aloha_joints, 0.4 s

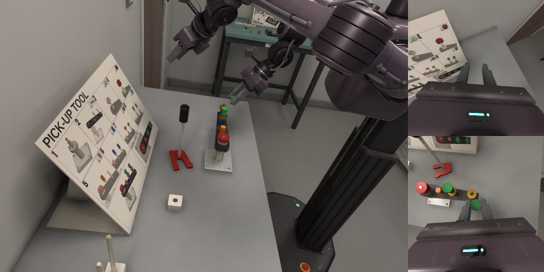R joints 112 8 -109 116 -64 -23 -6, 448 69 146, 54 22 -81, 38 -93 1, 23. L joints 114 41 -102 93 -62 -2 -56, 649 142 282, 57 -21 -79, -35 -94 0, 30. Torso joints 740. Base. Camera 458 871 584, 7 -78 -62, -97 -20 14
[1.997, 0.722, -1.775, 1.626, -1.079, -0.036, -0.983, 0.27, 1.949, 0.143, -1.900, 2.029, -1.111, -0.406, -0.098, 0.20, 0.740, 0.000, 0.000, 0.000]

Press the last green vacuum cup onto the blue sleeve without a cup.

[1.997, 0.720, -1.775, 1.625, -1.079, -0.036, -0.983, 0.27, 1.964, 0.135, -1.863, 1.998, -1.118, -0.362, -0.126, 0.00, 0.740, 0.000, 0.000, 0.000]
